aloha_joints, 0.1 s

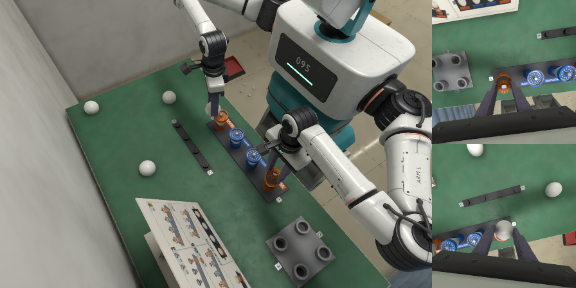R joints 106 52 -101 135 -82 85 -75, 311 -181 132, 0 -1 -100, -39 -92 1, 50. L joints 92 42 -89 138 -88 90 -83, 281 133 115, 0 0 -100, 1 -100 0, 39. Torso joints 359. Base. Camera 639 329 848, -30 -44 -85, -84 54 1
[1.599, 0.729, -1.555, 2.413, -1.535, 1.579, -1.451, 0.30, 1.852, 0.905, -1.758, 2.360, -1.424, 1.480, -1.310, 0.39, 0.359, 0.000, 0.000, 0.000]

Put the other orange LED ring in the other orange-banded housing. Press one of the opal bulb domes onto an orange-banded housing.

[1.599, 0.728, -1.555, 2.413, -1.535, 1.578, -1.450, 0.00, 1.848, 0.902, -1.757, 2.359, -1.426, 1.475, -1.309, 0.31, 0.359, 0.000, 0.000, 0.000]
